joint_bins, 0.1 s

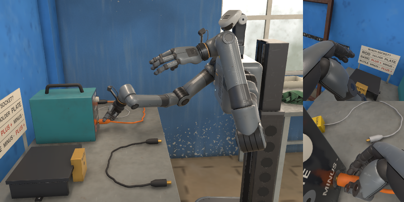R joints 49 2 -32 65 -6 -90 145, 733 -38 65, 61 31 -73, 7 -94 -34, 17, tips 15 24 123, 24 55 124, 6 60 125, -14 43 56. L joints 5 61 63 135 -112 98 -106, 399 349 434, 72 -35 -60, -60 -75 -27, 96, tips 17 13 122, 29 -106 123, 6 -107 125, -18 -107 121. Torso joints 581. Base. Camera 383 1364 631, 6 -95 -31, -100 -6 -2

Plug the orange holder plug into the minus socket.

134 125 129 117 129 129 133 7 128 128 128 128 128 128 128 128 128 128 128 128 128 128 127 128 127 127 128 255 128 128 128 128 128 128 128 128 128 128 128 128 128 128 128 128
